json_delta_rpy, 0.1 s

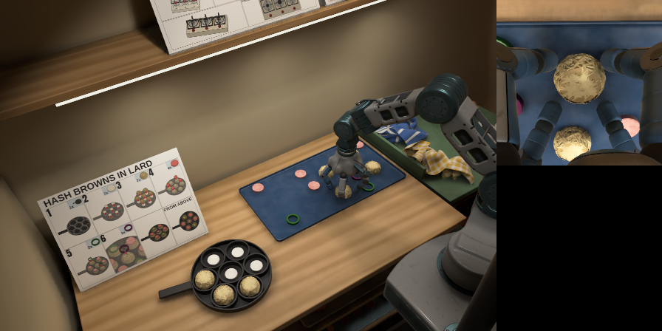R 528 21 34, 0 0 -100, 71 71 0, 65, tips 0 -42 157, 42 0 157, 0 42 157, -42 0 158. Base. Camera -227 685 1024, 69 -30 -66, -47 -88 -9

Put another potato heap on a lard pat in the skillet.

{"arm": {"grip": 0.32, "thumb": {"thumb_x": 0.0, "thumb_y": 11.0, "thumb_z": 0.0}, "index": {"index_x": -11.1, "index_y": 0.0, "index_z": 0.1}, "middle": {"middle_x": 0.0, "middle_y": -11.1, "middle_z": 0.1}, "ring": {"ring_x": 12.7, "ring_y": 0.0, "ring_z": 0.2}}}
